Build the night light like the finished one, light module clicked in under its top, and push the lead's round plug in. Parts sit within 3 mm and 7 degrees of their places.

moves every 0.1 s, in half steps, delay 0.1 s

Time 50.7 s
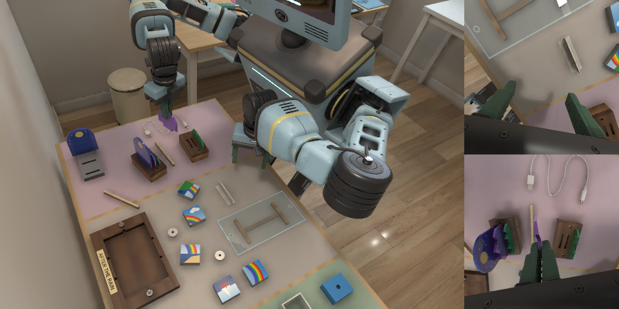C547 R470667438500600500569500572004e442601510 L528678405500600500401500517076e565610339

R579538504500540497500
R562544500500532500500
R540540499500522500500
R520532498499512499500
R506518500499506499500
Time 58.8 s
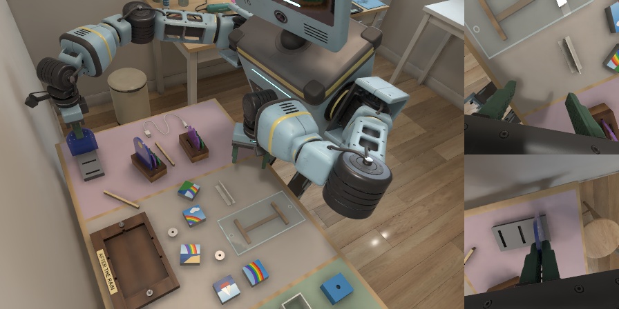C547 R400681425499600500450500587004e439621493 L528678405500600499401500517076e565610339

R504472502500502500500
R515462505500510500500
R532454509500520500500
R554450516500530497500
R573452521500540497500
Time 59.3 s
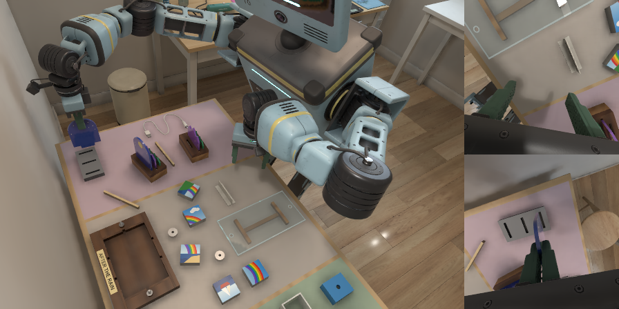C547 R407669427500600500463500593004e439615498 L528678405500600500401500517076e565610339

R583460520500546500500
R587466519500548500500e505468541
R585476517500550497500e507470534
R587482516500552497500
R587490516500552497500
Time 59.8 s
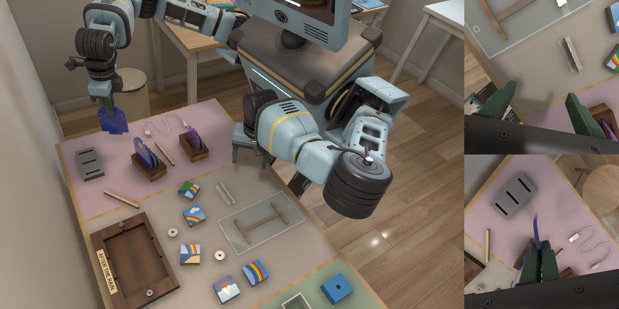C547 R428661432499600500504500600004e440608508 L528678405500600500401500517076e565610339

R587494513500552497500
R586498512500552500500
R587504510500552500500e507480505
R589508509500552497500e507480499
R589514506500552497500e508480490
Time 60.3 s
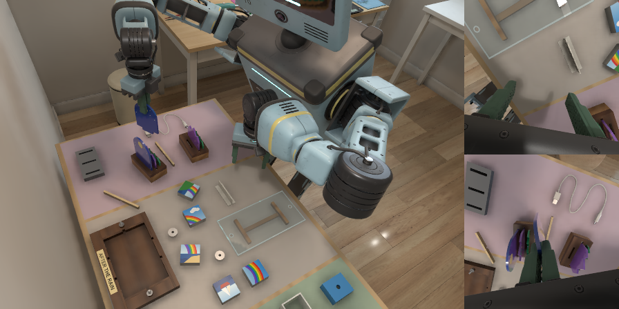C547 R455661436500600500555500584004e442602512 L528678405500600499401500517076e565610339

R589520506500550500500e507482483
R588524505500546500500e507482478
R581526503499538499500e507484472
R568528501500530497500
R548522500501522499500
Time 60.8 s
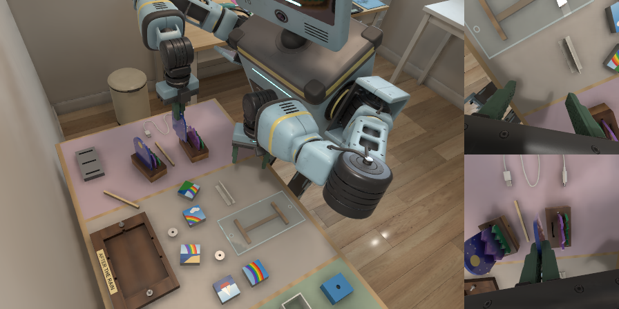C547 R476667437500600500581500558004e443598507 L528678405500600499401500517076e565610339

R533516500500514500500
R516508499
hold
R500500500
hold
R500500500
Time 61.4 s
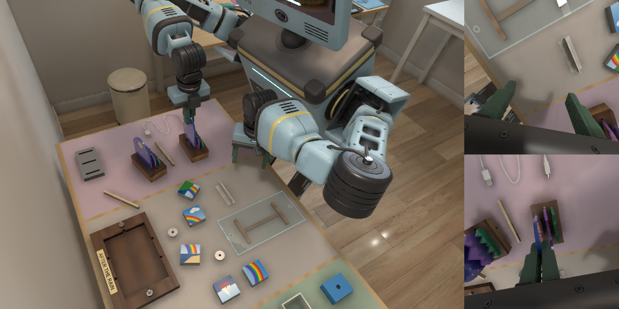C547 R482670437500600500586500551004e444597502 L528678405500600499401500517076e565610339

R499504501500502500500
R500508503
R501510501501502499500
R500512500
R499512499
R500510500
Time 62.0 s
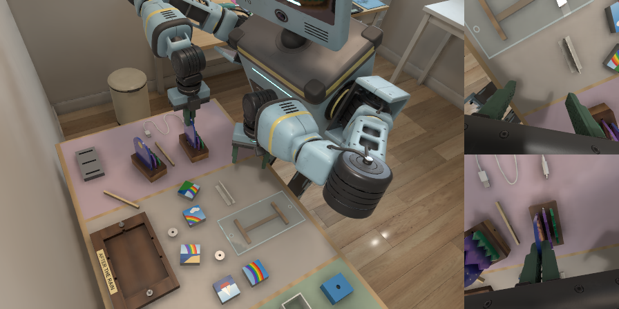C547 R482672437500600501587499550004e443599502 L528678405500600499401500517076e565610339

R500510500
R500512500
R500510500
R500508500
R500506500
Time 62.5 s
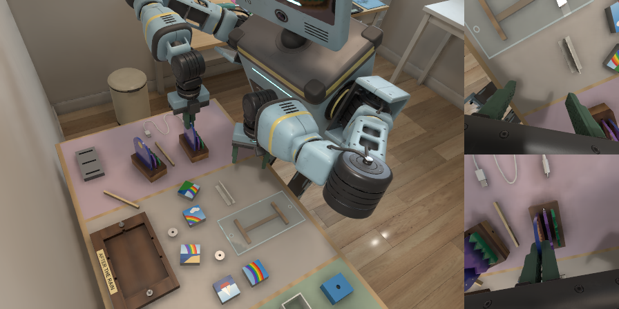C547 R482675437500600501587499550004e443600501 L528678405500600499401500517076e565610339

hold
hold
R500502500500500500516
hold
hold
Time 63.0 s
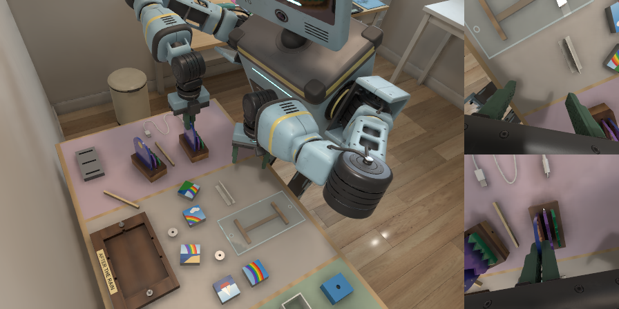C547 R482676437500600501587499550004e443600500 L528678405500600499401500517076e565610339

hold
R500494500 L499492499
R500482500 L493478495
R500470500 L489460491
R500458500e511476509 L485440486
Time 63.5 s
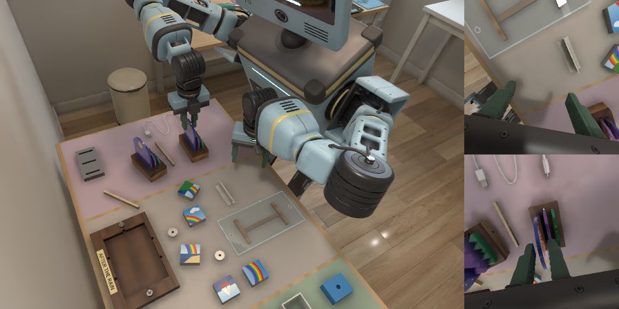C547 R482674437500600501587499550020e443600501 L527676405500600500401500517076e566609339

R499452493 L482432486
R496452477 L484436488
R488458454 L486448488
R481462428 L489464491e507482505
R479470414 L495478494e506486503
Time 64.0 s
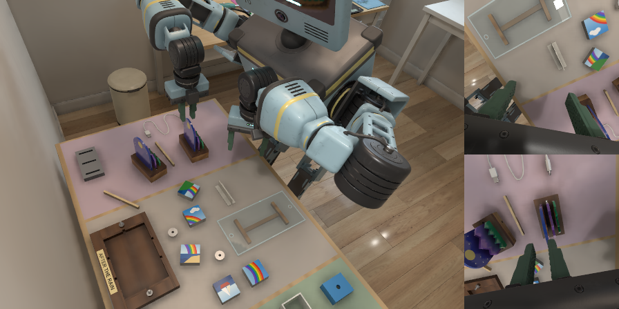C547 R480662432500600501587499550020e446594499 L523660401500600499401500517076e569603340

R480480415499500501500 Le501496501
R484490431
R487498453
R490500471 L499500501
R495500488
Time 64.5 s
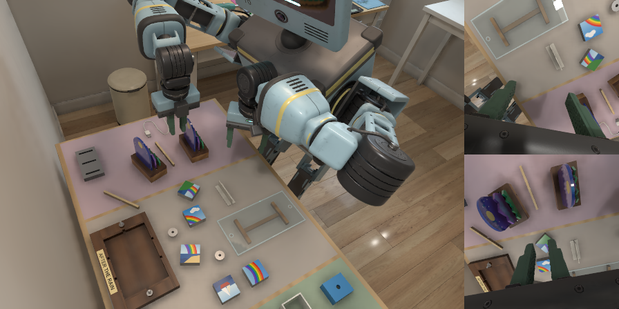C547 R476657412500600501587500550020e450594484 L522657401500600499401500517076e570601340

R500500497
hold
hold
B499499496
B495495485
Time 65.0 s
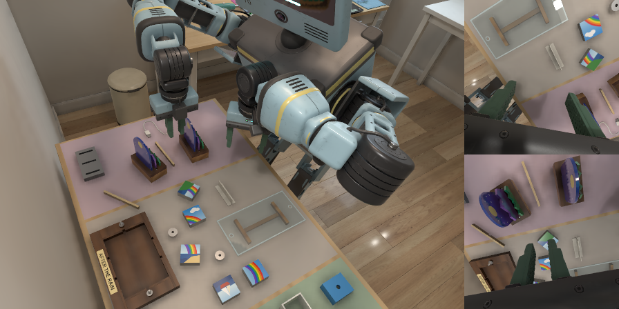C547 R475657410500600500587500550020e450595484 L522657401500600499401500517076e569601341

B488489468
B482483452
B478480441
B476479436
B477480439
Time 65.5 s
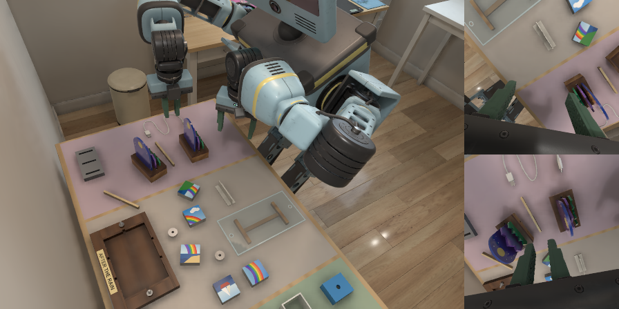C547 R469657434500600500593500537020e454595510 L514657418500600499405500531076e553601352

B481482447
B485486459
B491492476
hold
hold
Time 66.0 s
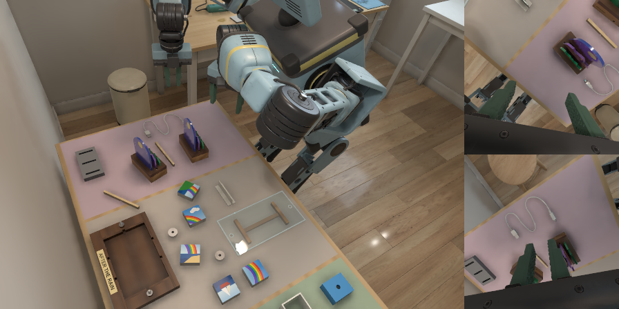C547 R467657467500600500598500520020e466595543 L508657443500600499412500547076e535601370

hold
hold
hold
hold
hold
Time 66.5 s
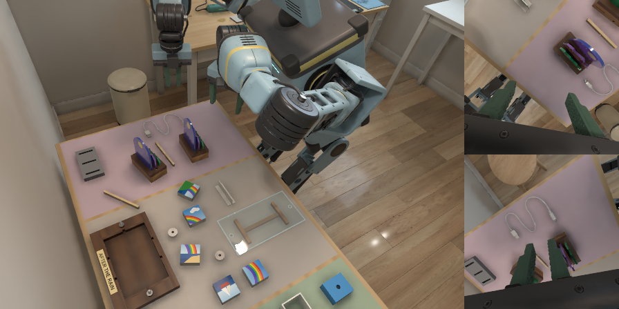C547 R467657466500600500598500520020e465595542 L508657442500600499412500547076e535601369

hold
hold
R488488493 L488512509499492502460
R474476481 L472526521496484502460
R456462468 L459540532495470501460
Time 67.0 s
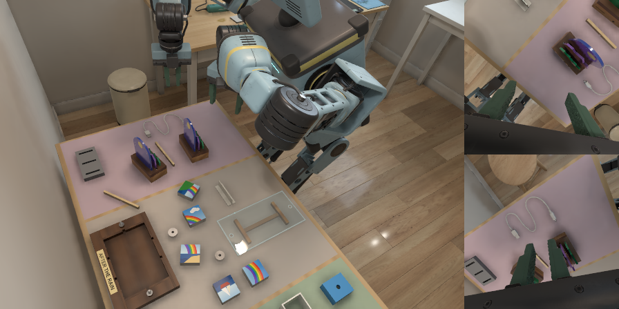C547 R466656465500600501598500520020e466594542 L507658442499600499411500545069e534601370

R444452461 L449550537492460502500
R440446456 L445552540489452503500
R438446455 L447552541489448503500
R444452461 L449552540490448501500e452506572
R453458466 L449552540490446501500
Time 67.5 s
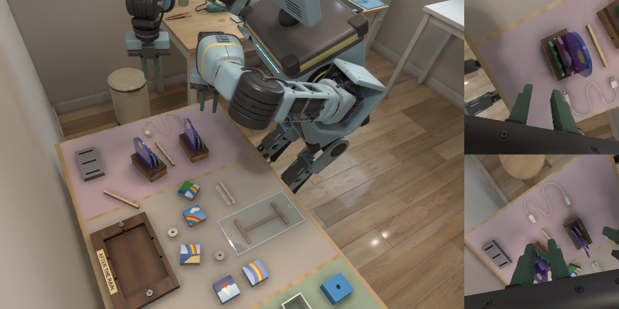C547 R451643454500600501598500520020e468594529 L494671453500599490400501508029e519603386

R466468476 L447550541488446500500
R478482485 L448550542489450499500
R488492493 L452548539492458498500
L460542534494466499500
L470532524496476500500
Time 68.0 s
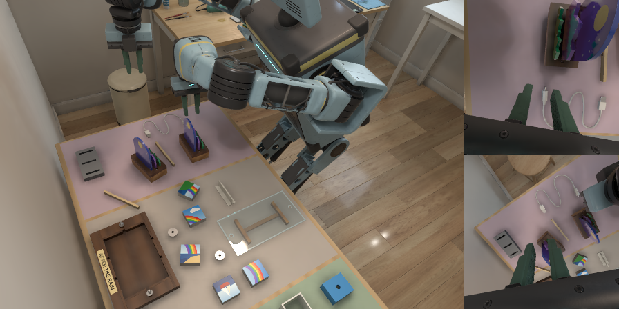C547 R443636448500600501598500520020e471594519 L479686465509598481409501458029e506612410

L478522518498486499500
R500500500498500499500 L488510509500494500500
hold
L500500500
hold
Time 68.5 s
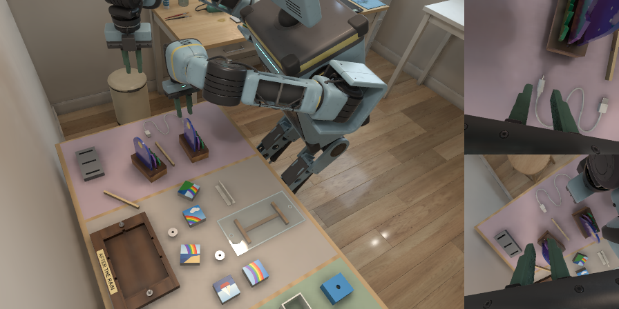C547 R443636448500600500598500520020e471594519 L475690468512597480414500449029e505615414

L500502500
L500512500
L498524499502502501500
L498536499
L500544500502500501500
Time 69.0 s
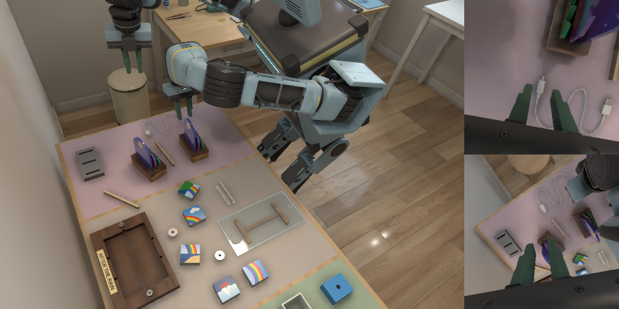C547 R443636448500600500598500520020e471594519 L475695468511598481414500450029e504617414

L499540502
L497530501
L500518500
L500508500
L500504500
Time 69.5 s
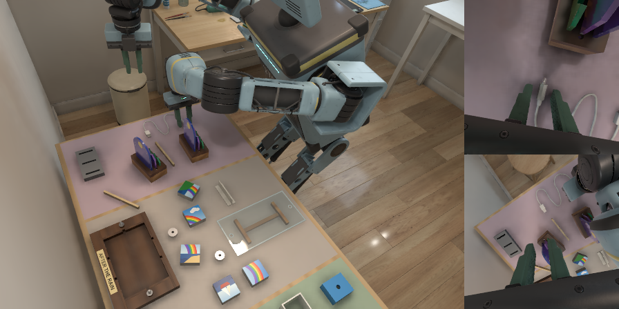C547 R443636448500600500598500520020e471594519 L475702468511598482414500450029e504621414

hold
hold
L500500500500500500471
hold
hold
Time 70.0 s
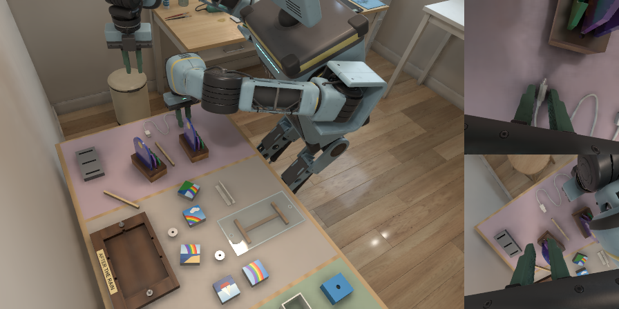C547 R443636448500600500598500520020e471594519 L475703468511598482414500450011e504622414

hold
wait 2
R506518497504508498480 L500492500
R516538493507516495500 L503482499500504500500
R525558489510526490500 L508476498500514500500
R533572487512538484500 L515474495500526500500
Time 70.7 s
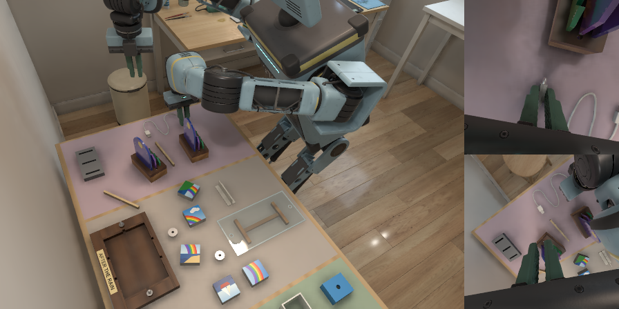C547 R445641447503600503599496512000e470598517 L475700468510598481412500452011e504619414

R536578486514544480500e497536473 L518474492500538500500
R536578486513548477500 L523476492500544500500
R537574484511550476500 L525484493498544499500e508476486
R535572483509550475500 L527492493498544499500e507480488
R536572481506550473500 L526498492498546499500
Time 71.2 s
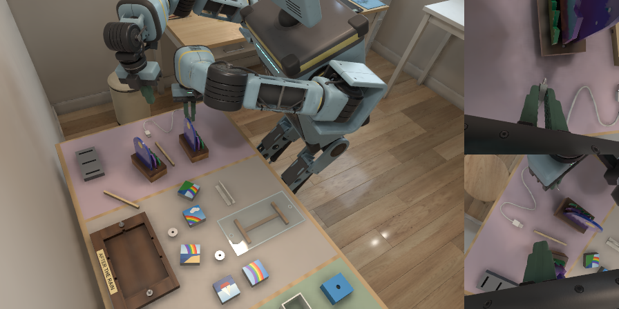C547 R455662443526596509592478467000e468609510 L481694466503598479401500487011e506613409

R535574479504550472500 L525500489500546500500
R534572478502548473500 L525502489500544500500
R534572478500548477500 L524502491500544500500
R532568481498542480500 L524502491498544499500
R528562484497532482500 L523502488498544499500
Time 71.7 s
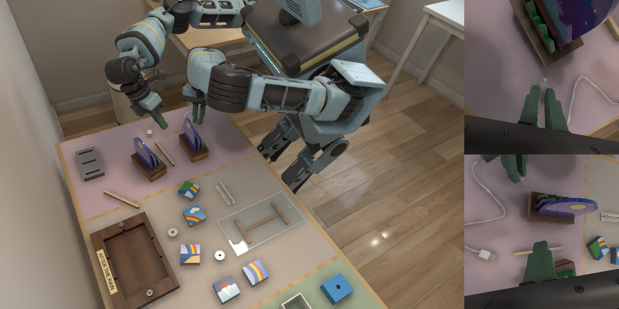C547 R465682437549587494560461430000e464624513 L488695463493598480405500531011e508612404

R520548486496522486500 L522504482500546500500
R513532489497514494500 L521504480500546500500e512492475
R506516494 L520504477498544499500e514488471
R503504499500502500500e500498500 L518504476498544499500e518492469
Re501492498 L516504472500542500500e519494463
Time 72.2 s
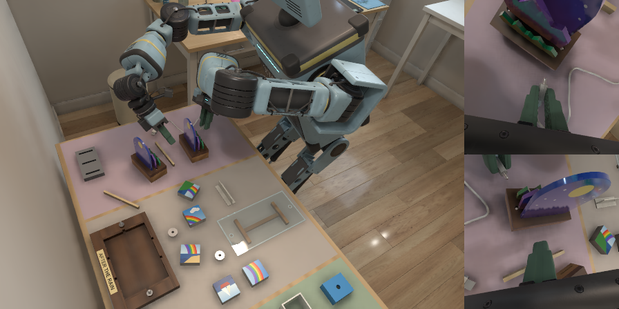C547 R469692435555582484545455423000e462630515 L493695459486597483424500565011e511610398

L514502471500538500500
L514502476500530500500
L510500483500520500500
R499500502 L505500491498510499500
hold
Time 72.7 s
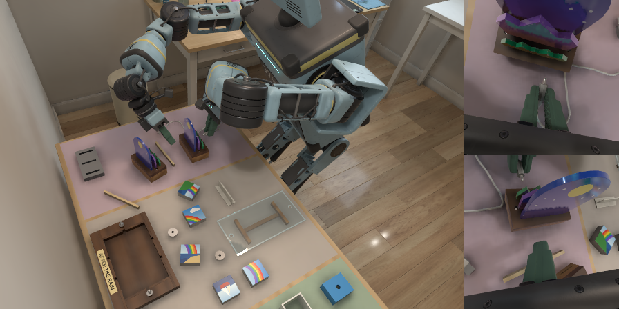C547 R469692435555582484545455423000e463629515 L497696452481597489448500586011e516609389

L500500500500500500500
hold
hold
hold
hold
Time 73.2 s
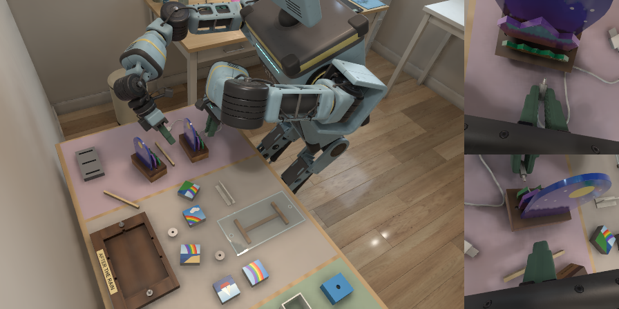C547 R469692435555582484545455423000e462629515 L497696452481597489449500586011e516609389

hold
hold
hold
hold
hold
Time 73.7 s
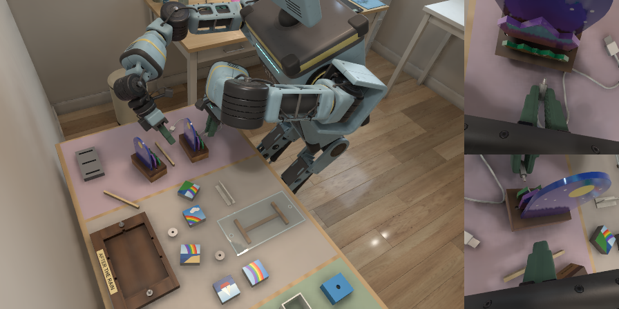C547 R469692435555582484545455423000e462629515 L497696452481597489449500586011e516609389

hold
hold
hold
hold
hold
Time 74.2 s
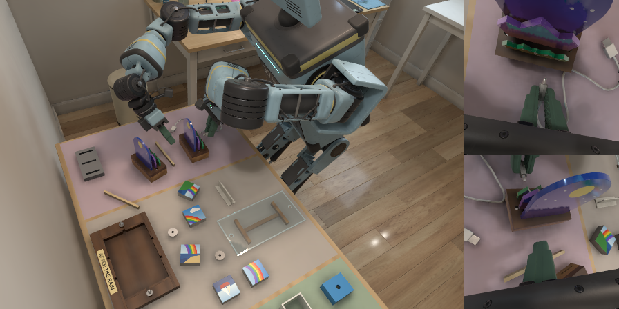C547 R469692435555582484545455423000e462629515 L497696452481597489449500586011e516609389

hold
R502508501 L500508500
R505518503 L498516499500502500500
R511526504 L497522498
R517526507 L493524496
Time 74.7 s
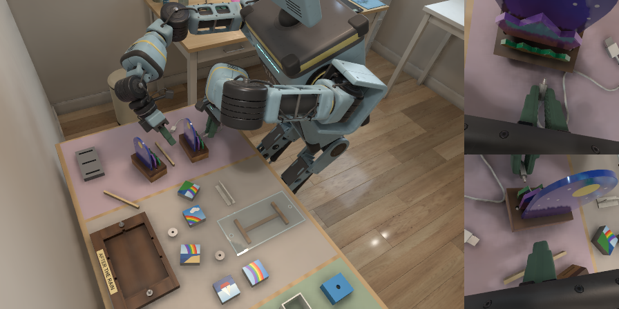C547 R469694435555582484545455423000e462630516 L497698452481597489450500587011e515610389

R518524508 L491522495
R516520509 L491518495500502500500
R512514507 L493512496
R509508505 L493508496
R505506503
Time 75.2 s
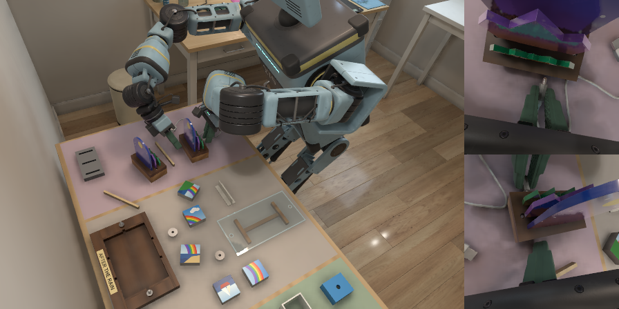C547 R474700437555582484545455423000e461632518 L496703451481598489451500587011e515614388

L493508496
hold
hold
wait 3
R497502498
hold
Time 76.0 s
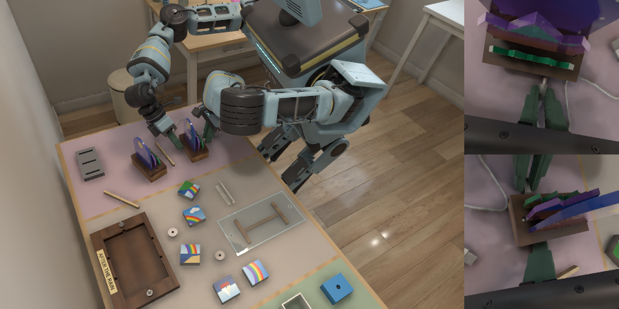C547 R474700438555582484545455423000e461632518 L495703451481598489451500587011e515614388

hold
hold
L493502496
L493496496
L495494497
L495496497
